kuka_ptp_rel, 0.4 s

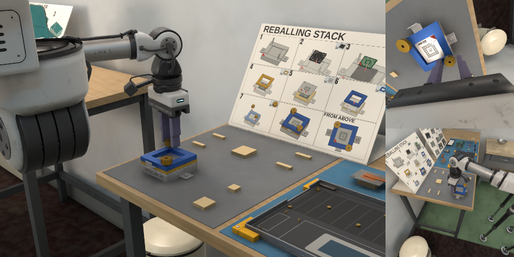R joints -104 93 89 109 -93 -90 166, 546 360 57, -1 0 -100, -15 99 0, 35. Torso joints 601. Base. Camera 189 -650 471, 36 87 -34, 92 -40 -5

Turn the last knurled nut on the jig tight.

PTP_REL {A1 -0.14, A2 -0.20, A3 -0.03, A4 -0.01, A5 -0.04, A6 -0.08, A7 -7.42}
GRIP(39.4)
